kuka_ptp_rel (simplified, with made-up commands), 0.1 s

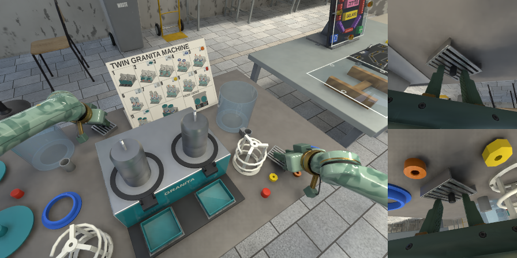R joints 34 62 -49 111 39 -49 58, 543 -307 35, 67 15 -72, -22 98 0, 36. L joints 73 44 -73 64 78 -56 36, 689 365 34, 48 -3 -87, 6 100 0, 29. Torso joints 227. Base. Head 0 49. Camera 194 0 564, 66 0 -75, 0 -100 0

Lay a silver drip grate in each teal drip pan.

R: GRIP(4.8)
L: GRIP(5.1)
